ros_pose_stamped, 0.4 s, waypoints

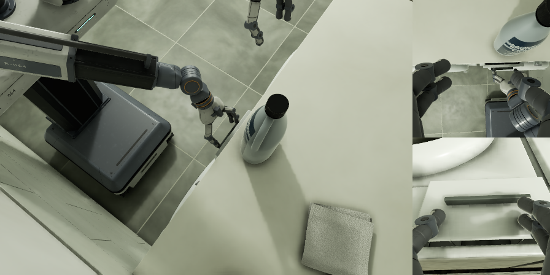R 640 162 812, 54 0 -84, -1 100 0, 87, tips 0 -52 145, 12 50 147, -12 53 146. L 649 291 1215, 41 -3 -91, -8 -100 0, 72, tips 0 45 146, 12 -44 147, -12 -44 146. Camera 806 -176 1777, -20 28 -94, 81 59 0
right_pose: {position: {x: 0.6397, y: 0.1616, z: 0.8122}, orientation: {x: -0.008, y: 0.959, z: 0.000, w: 0.282}}
right_gripper: {position: 0.0868}
right_thumb: {thumb_x: 0.0000, thumb_y: -0.0523, thumb_z: 0.1454}
right_index: {index_x: 0.0115, index_y: 0.0500, index_z: 0.1467}
right_middle: {middle_x: -0.0115, middle_y: 0.0532, middle_z: 0.1464}
left_pose: {position: {x: 0.6493, y: 0.2909, z: 1.2153}, orientation: {x: 0.976, y: -0.042, z: 0.212, w: 0.009}}
left_gripper: {position: 0.0720}
left_thumb: {thumb_x: 0.0000, thumb_y: 0.0452, thumb_z: 0.1455}
left_index: {index_x: 0.0115, index_y: -0.0439, index_z: 0.1466}
left_middle: {middle_x: -0.0115, middle_y: -0.0440, middle_z: 0.1463}

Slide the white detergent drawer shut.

right_pose: {position: {x: 0.6646, y: 0.1609, z: 0.8125}, orientation: {x: -0.005, y: 0.959, z: 0.000, w: 0.283}}
right_gripper: {position: 0.0843}
right_thumb: {thumb_x: 0.0000, thumb_y: -0.0514, thumb_z: 0.1453}
right_middle: {middle_x: -0.0115, middle_y: 0.0507, middle_z: 0.1466}
left_pose: {position: {x: 0.6493, y: 0.2908, z: 1.2153}, orientation: {x: 0.976, y: -0.042, z: 0.212, w: 0.009}}
left_gripper: {position: 0.0723}
left_thumb: {thumb_x: 0.0000, thumb_y: 0.0457, thumb_z: 0.1455}
left_index: {index_x: 0.0115, index_y: -0.0442, index_z: 0.1467}
left_middle: {middle_x: -0.0115, middle_y: -0.0436, middle_z: 0.1463}
